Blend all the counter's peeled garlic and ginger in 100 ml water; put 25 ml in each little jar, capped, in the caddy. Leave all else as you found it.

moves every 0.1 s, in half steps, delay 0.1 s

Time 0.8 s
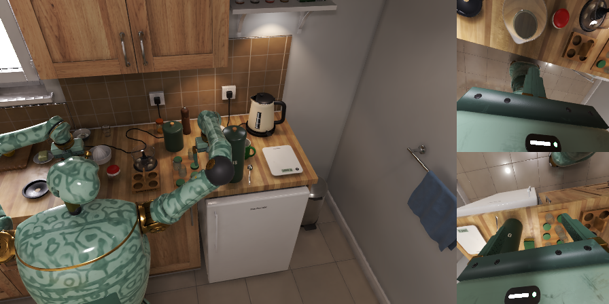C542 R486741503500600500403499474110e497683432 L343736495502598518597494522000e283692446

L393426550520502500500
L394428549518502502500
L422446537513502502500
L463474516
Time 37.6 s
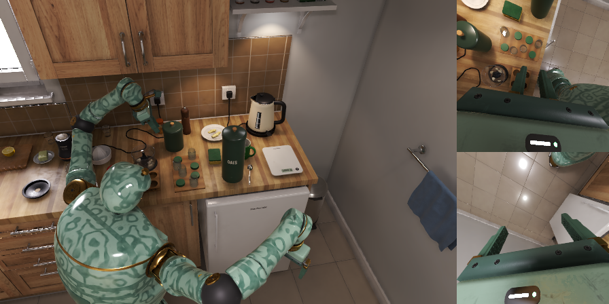C542 R552742384499600500422499562110e500683333 L431716524536593509522500402026e353709522

B502497502
B505494504
B508489506
B512485508
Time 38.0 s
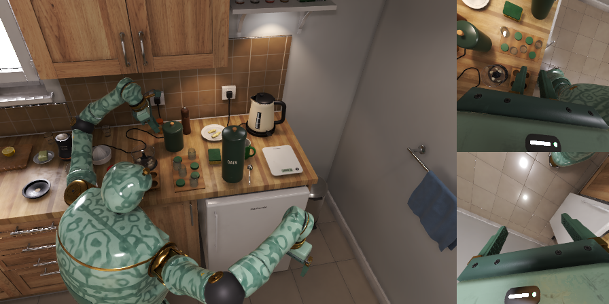C542 R554741385500600500421500562110e504683334 L431716525537593509523500403026e355709522

B514482510
B516479513
B518476515
B521473516
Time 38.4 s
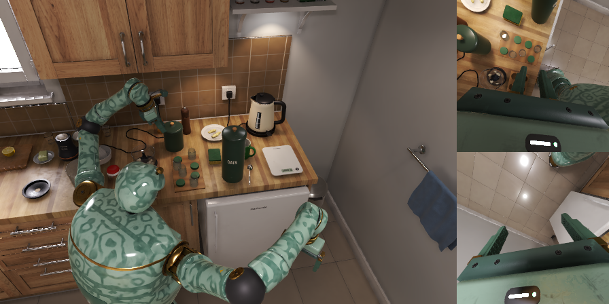C542 R565741391500600500419500559110e517683337 L437716526536593510527500404026e361709520

B524471517
B526469519
B527466520
B528464521
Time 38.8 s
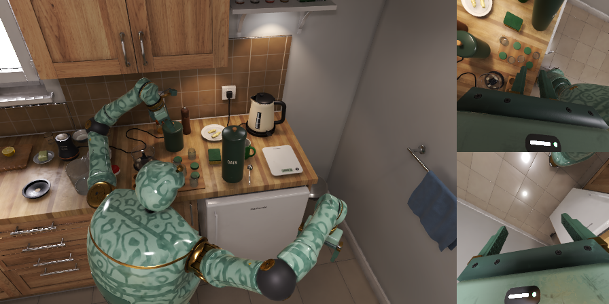C542 R582741400500600500416500554110e537683344 L447716528535593512532500405026e371709518

B530462522
B531461524
B532460524
B533459525
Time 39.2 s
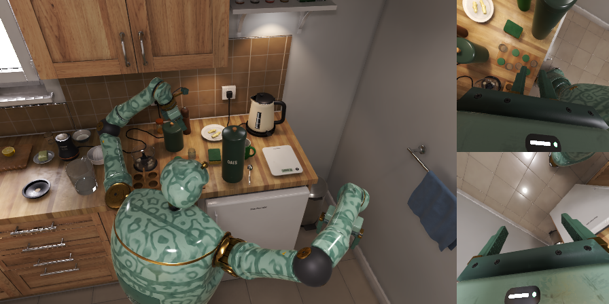C542 R602741412500600500413500549110e561683353 L459716530535593514538500408026e384709516

B533459524
B533459525
B532460524
B532460524
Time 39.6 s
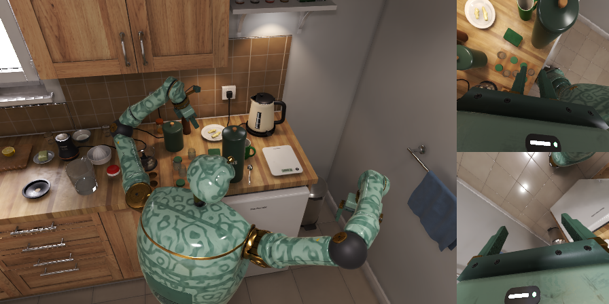C542 R623741426499600500409499542110e585683365 L471716535533593517544500410026e397709514

B532460523
B530462522
B529464522
B527466521
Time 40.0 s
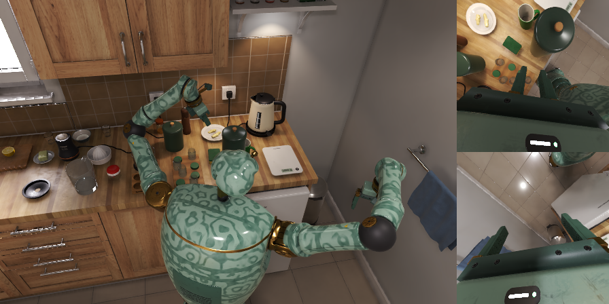C542 R641741441499600500407499536110e607683377 L483716539532593519550500414026e410709514

B526467520
B524470518
B522473516
B519475514
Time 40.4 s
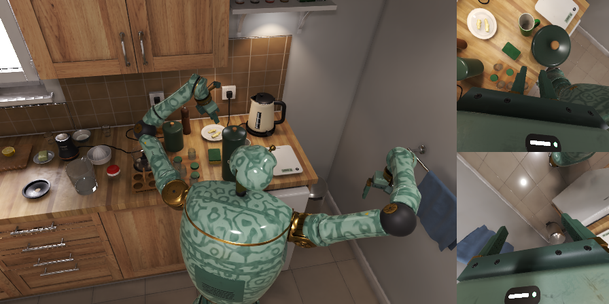C542 R655741454499600500405499531110e625683389 L492716543531593521555500416026e420709515

B517478513
B514481511
L499498499 B512485509
B509488507
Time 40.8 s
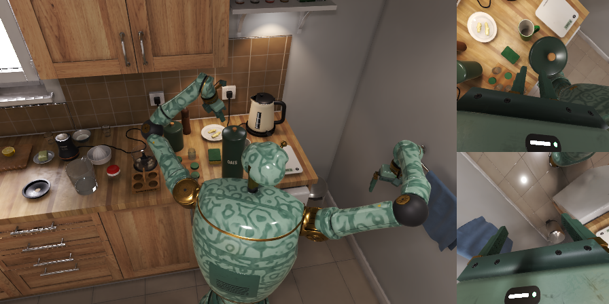C542 R663741462499600500404499528110e635683396 L497716546530593522558500418026e427709515

B507492505
B504495503
B502497502
B505496503
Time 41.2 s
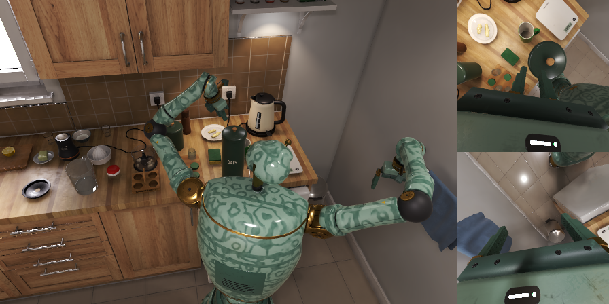C542 R665741465500600500404500527110e638683398 L498716547530593522558500419026e429709515

B510492505
B517487508
B521483511
B525481513
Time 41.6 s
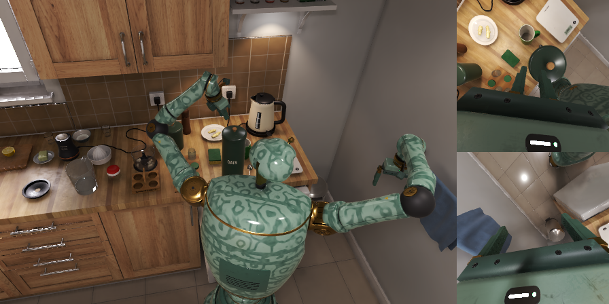C542 R670741473500600500403500525110e645683405 L502716551530593523560500420026e433709518

B527479514
B528479514
B526479513
B524481512
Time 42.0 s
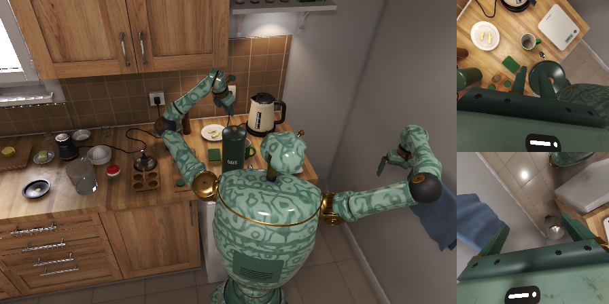C542 R679741487500600500402500521110e657683419 L508716559529593524563500423026e440709523

B520484511
B516488508
B510492505
hold
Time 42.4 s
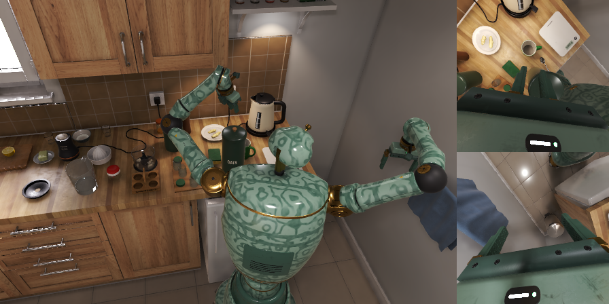C542 R685741496499600500402499519110e664683427 L512716564528593524565500424026e445709526

hold
hold
hold
hold
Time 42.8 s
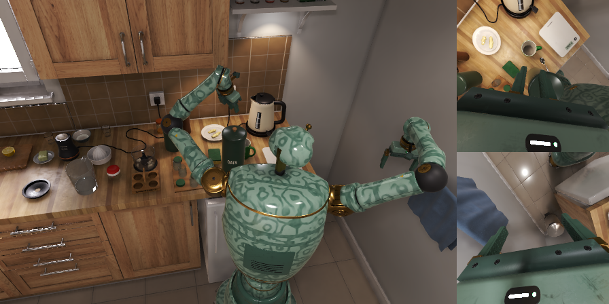C542 R685741496500600500402500519110e664683427 L511716563528593525565500424026e445709526

hold
hold
hold
hold
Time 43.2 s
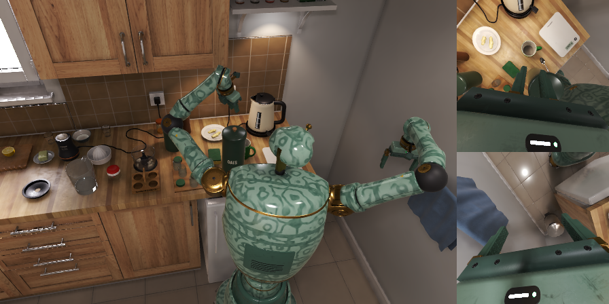C542 R685741496500600500402500519110e664683427 L511716564528593525565500424026e445709526

hold
hold
hold
hold
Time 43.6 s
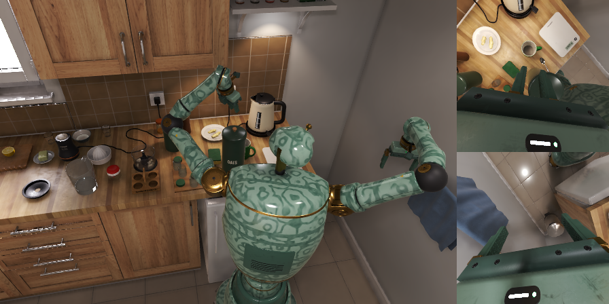C542 R685741496500600500402500519110e664683427 L511716564528593525565500424026e445709526

L466528511497498503514
L432558524496494504500
L413576531494492506500
L413574531494492506500
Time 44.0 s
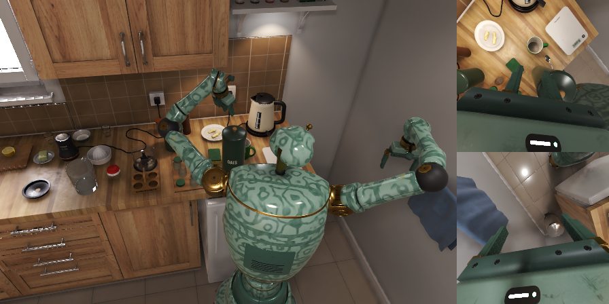C542 R685741496500600500402500519110e664683427 L500726567525594523568500426040e438715522

L417572530494492506500
L420572533496492507500
L430576540494494508500
L443580550494494506500
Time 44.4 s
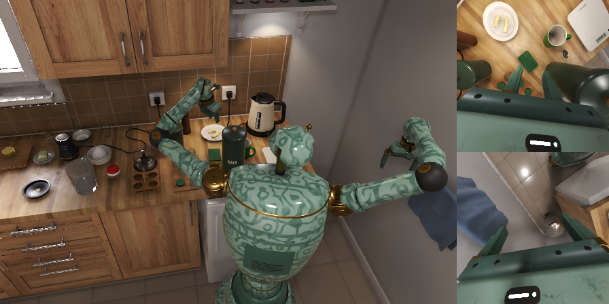C542 R685741496500600500402500519110e664683427 L484741574520596520571500430040e431723517

L465584562
L486582572
L504578576
L514576581501498501500
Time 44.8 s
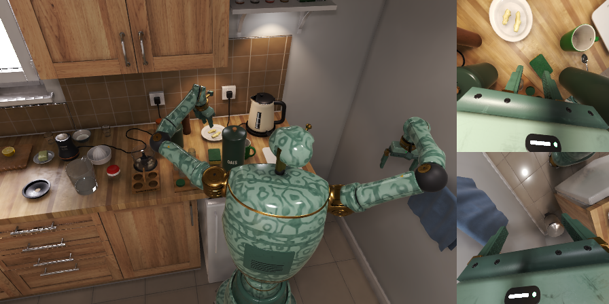C542 R685741496500600500402500519110e664683427 L479759588519597518572499431040e433729521

L520574581
L521576582
L521576582
L521576582
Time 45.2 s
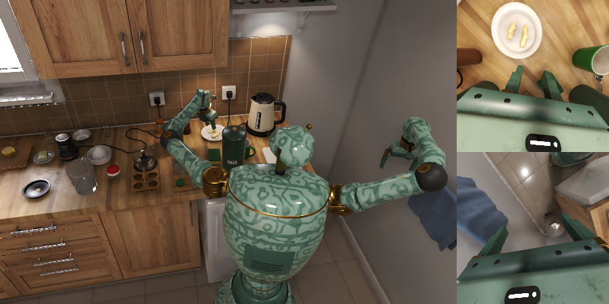C542 R685741496500600500402500519110e664683427 L483775605518597518573500431040e443735531

L521574582
L520570578
L515544550
L508514520
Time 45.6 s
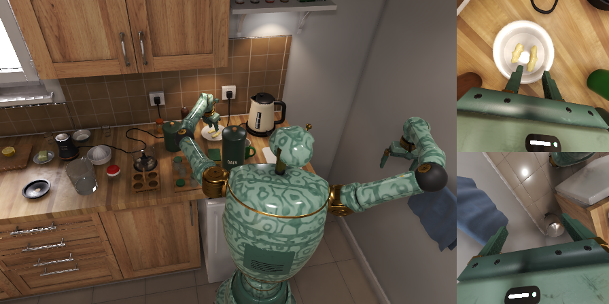C542 R685741496500600500402500519110e664683427 L486789619518597518572499431040e457740540

hold
hold
hold
hold
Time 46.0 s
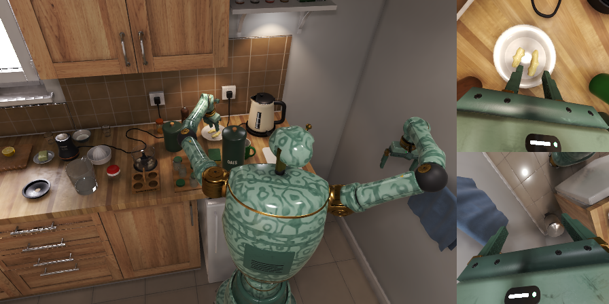C542 R685741496500600500402500519110e664683427 L486789620518597519573500431040e458740540

hold
hold
hold
L507528499500504500497
